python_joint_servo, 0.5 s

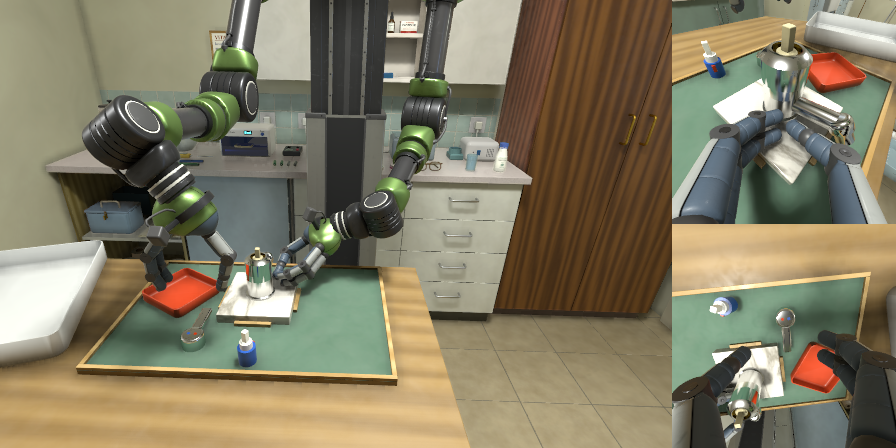R joints 7 28 67 37 -98 87, 629 -232 1009, 1 -6 -100, 0 -100 6, 73, tips 0 -46 146, 12 45 147, -12 45 147. L joints -23 3 68 73 -69 8, 483 -118 930, 53 -69 -49, -79 -61 0, 3, tips 0 11 145, 12 -9 146, -12 -9 146. Torso joints 816. Base. Camera 1117 4 1343, -90 -2 -43, -3 100 2
right.servo_j([0.124, 0.484, 1.173, 0.640, -1.710, 1.518])
right.gripper.move(0.073)
right.move_thumb(0.000, -0.046, 0.146)
right.move_index(0.012, 0.045, 0.147)
right.move_middle(-0.012, 0.045, 0.147)
left.servo_j([-0.393, 0.050, 1.193, 1.272, -1.196, 0.132])
left.gripper.move(0.003)
left.move_thumb(0.000, 0.011, 0.145)
left.move_index(0.012, -0.009, 0.146)
left.move_middle(-0.012, -0.009, 0.146)
torso.move(0.816)
base.move(0.000, 0.000, 0.000)

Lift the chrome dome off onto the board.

right.servo_j([-0.004, 0.198, 1.669, 0.659, -1.807, 1.753])
right.gripper.move(0.075)
right.move_thumb(0.000, -0.046, 0.145)
right.move_index(0.012, 0.046, 0.147)
right.move_middle(-0.012, 0.045, 0.146)
left.servo_j([-0.392, 0.066, 1.157, 1.273, -1.188, 0.120])
left.gripper.move(0.019)
left.move_index(0.012, -0.010, 0.146)
left.move_middle(-0.012, -0.040, 0.153)
